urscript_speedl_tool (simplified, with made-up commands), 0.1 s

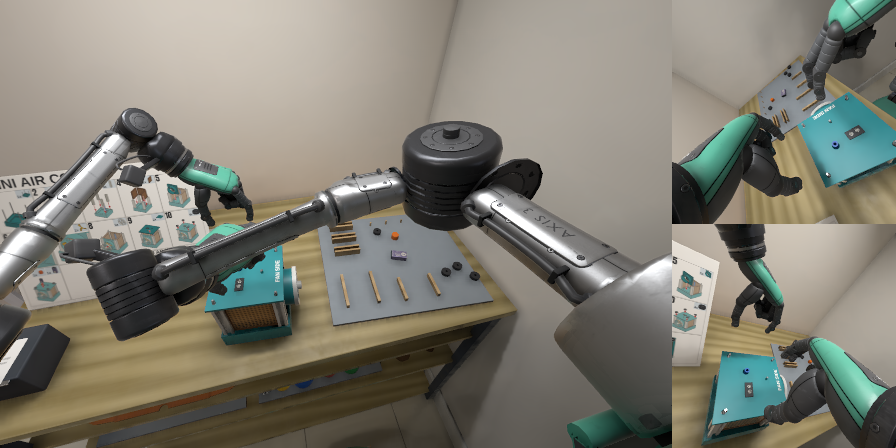R -172 366 292, -6 95 30, 33 -26 91, 79, tips 15 1 124, 24 94 125, 6 97 125, -10 40 66, -22 40 59. L -225 378 428, 0 100 0, -98 0 -20, 43, tips 15 -7 125, 15 -86 125, 6 -43 74, -10 -40 66, -21 -39 60. Base. Head -14 41. Camera 615, 0 68 74, 100 -1 0

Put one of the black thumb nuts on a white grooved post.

right: speedl(in_tool([-0.092, 0.145, 0.106, 0.10, -0.05, -0.12]), a=5)
right: rq_move(102)
right: set_thumb([0.004, 0.047, -0.002])
right: set_index([0.000, -0.046, 0.002])
right: set_middle([0.000, -0.043, 0.000])
right: set_ring([0.000, 0.000, 0.000])
right: set_little([0.000, 0.000, 0.000])
left: speedl(in_tool([0.000, 0.000, 0.000, 0.00, 0.00, 0.00]), a=5)
left: rq_move(142)
left: set_thumb([0.000, 0.000, 0.000])
left: set_index([0.000, 0.000, 0.000])
left: set_middle([0.000, 0.000, 0.000])
left: set_ring([0.000, 0.000, 0.000])
left: set_little([0.000, 0.000, 0.000])
set_base([0.000, 0.000, 0.00])
set_head([0.00, 0.00])
